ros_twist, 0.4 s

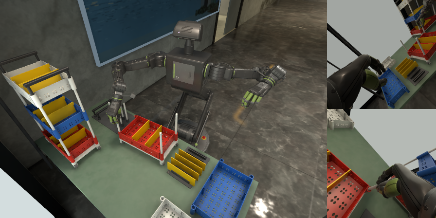R 570 -231 212, 3 -2 -100, 99 12 2, 2, tips 15 36 124, 23 50 124, 6 56 124, -10 42 56, -22 42 51. L 280 453 402, 36 -17 -92, -83 40 -39, 16, tips 15 -31 124, 24 -62 125, 6 -62 125, -10 -40 66, -21 -39 59. Base. Camera 1128 451 1002, -66 -39 -64, -50 87 -2

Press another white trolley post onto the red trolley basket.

right_twist: {linear: {x: 0.003, y: -0.001, z: 0.023}, angular: {x: 0.00, y: 0.00, z: 0.00}}
right_gripper: {position: 0.012}
right_thumb: {thumb_x: -0.001, thumb_y: -0.038, thumb_z: 0.006}
right_index: {index_x: 0.002, index_y: 0.022, index_z: 0.002}
right_middle: {middle_x: 0.000, middle_y: 0.021, middle_z: 0.001}
right_ring: {ring_x: 0.000, ring_y: 0.000, ring_z: 0.000}
right_little: {little_x: 0.000, little_y: 0.000, little_z: 0.000}
left_twist: {linear: {x: 0.002, y: -0.001, z: 0.000}, angular: {x: 0.00, y: 0.00, z: 0.00}}
left_gripper: {position: 0.017}
left_thumb: {thumb_x: 0.000, thumb_y: 0.000, thumb_z: 0.000}
left_index: {index_x: 0.000, index_y: 0.000, index_z: 0.000}
left_middle: {middle_x: 0.000, middle_y: 0.000, middle_z: 0.000}
left_ring: {ring_x: 0.000, ring_y: 0.000, ring_z: 0.000}
left_little: {little_x: 0.000, little_y: 0.000, little_z: 0.000}
cmd_vel: {linear: {x: 0.000, y: 0.000}, angular: {z: 0.000}}
